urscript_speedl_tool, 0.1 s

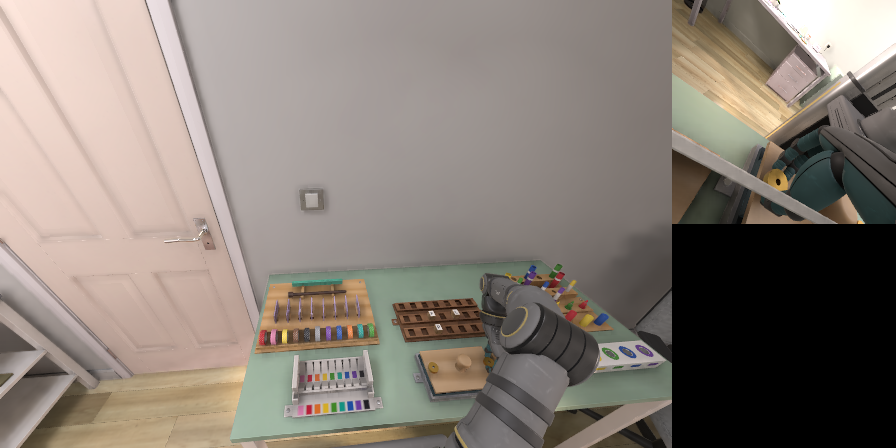R 431 661 325, 0 100 0, -20 0 -98, 20, tips 13 21 104, 18 54 105, 3 54 105. Base. Camera 724, 0 53 85, 100 0 0

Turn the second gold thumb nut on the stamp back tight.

speedl(in_tool([-0.002, 0.009, 0.002, 0.00, 0.03, 0.00]), a=5)
rq_move(239)
set_thumb([0.000, 0.000, 0.000])
set_index([0.003, -0.015, 0.008])
set_middle([0.008, -0.013, 0.002])
set_base([0.000, 0.000, 0.00])
